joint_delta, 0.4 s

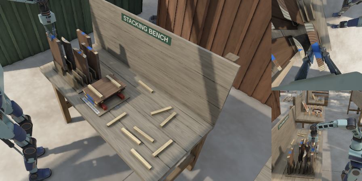R joints -73 46 -62 89 42 71 77, 478 292 320, 0 -1 -100, -96 -29 0, 23. Torso joints 448. Base. Camera 421 -1276 1144, 31 65 -69, 90 -43 1

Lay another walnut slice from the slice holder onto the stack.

R506439468463446568507477 B500500500
